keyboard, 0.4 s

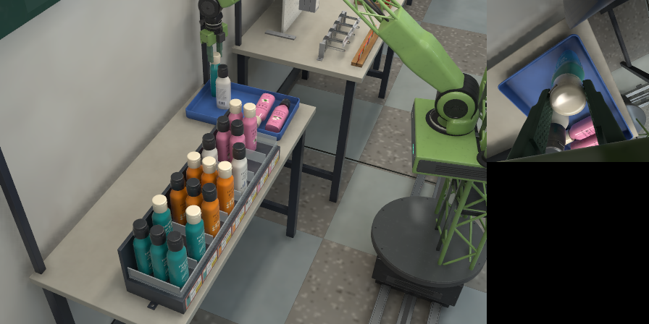R -112 1201 1954, 0 100 0, 64 -1 76, 40. Base. Camera 1374, 0 67 74, 100 0 0

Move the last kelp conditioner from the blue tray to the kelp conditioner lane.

> r7 x10
